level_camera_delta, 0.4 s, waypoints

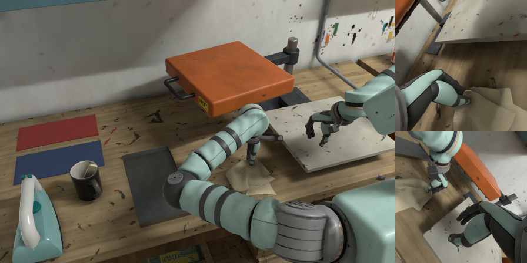R 339 679 838, 1 100 0, -48 0 88, 32, tips 13 17 105, 18 61 105, 3 62 105. L 165 798 877, -3 97 -25, -12 -25 -96, 0, tips 13 -30 106, 17 -44 106, 3 -42 108. Camera 832, -1 61 79, 100 1 0

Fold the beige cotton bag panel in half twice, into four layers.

R500500500500500500499t500500500i500500500m500499500 L495478495503504499500t501484495i499509497m501508496
